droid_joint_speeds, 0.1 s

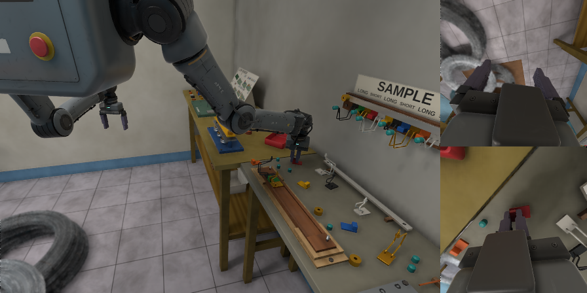R joints 24 21 45 48 -12 -69 -26, 474 -647 843, 21 -4 -98, -19 -98 0, 13. L joints 14 -4 7 89 -23 -104 17, 505 238 936, 0 0 -100, 0 -100 0, 94. Torso joints 572. Base. Camera -493 -440 1387, 88 13 -46, 15 -99 0

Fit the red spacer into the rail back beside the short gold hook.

[-0.03, -0.04, 0.03, 0.19, -0.03, -0.14, 0.02, 1.00, 0.00, 0.00, 0.00, 0.00, 0.00, 0.00, 0.00, 0.00, 0.000, 0.000, 0.000, 0.00]
